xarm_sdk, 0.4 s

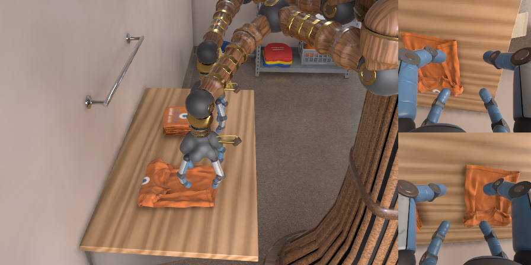R 538 -160 209, 1 10 -100, 72 69 8, 100, tips 0 -60 179, 60 0 179, 0 60 179, -60 0 179. L 543 139 209, 0 -10 -100, -70 72 -7, 100, tips 0 60 179, 60 0 179, 0 -60 179, -60 0 179. Base. Camera 471 1145 1080, 6 -82 -57, -100 -6 -3
right.set_servo_cartesian([538.3, -160.2, 208.9, 175.6, -3.4, 134.1])
right.set_gripper_position(434)
right.move_thumb(0.0, -59.6, 178.7)
right.move_index(59.9, 0.0, 179.1)
right.move_middle(0.1, 59.8, 179.0)
right.move_ring(-59.9, -0.1, 179.0)
left.set_servo_cartesian([543.5, 139.1, 209.4, -175.9, -3.7, -136.1])
left.set_gripper_position(434)
left.move_thumb(0.0, 59.8, 178.8)
left.move_index(59.8, -0.2, 178.9)
left.move_middle(0.2, -59.6, 179.1)
left.move_ring(-59.8, 0.0, 179.1)
base.move(0.0, 0.0, 0.0)

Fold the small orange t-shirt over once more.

right.set_servo_cartesian([522.9, -159.8, 208.6, 175.8, -4.1, 134.1])
right.set_gripper_position(435)
right.move_thumb(0.0, -60.3, 178.6)
right.move_index(60.0, 0.0, 179.0)
right.move_middle(0.1, 60.0, 178.9)
right.move_ring(-60.0, -0.1, 178.9)
left.set_servo_cartesian([529.1, 140.8, 209.7, -175.7, -4.4, -136.1])
left.set_gripper_position(436)
left.move_thumb(0.0, 59.3, 178.8)
left.move_index(59.3, -0.2, 178.8)
left.move_middle(0.2, -60.2, 179.0)
left.move_ring(-60.2, 0.0, 179.0)
base.move(0.1, 0.0, 0.0)
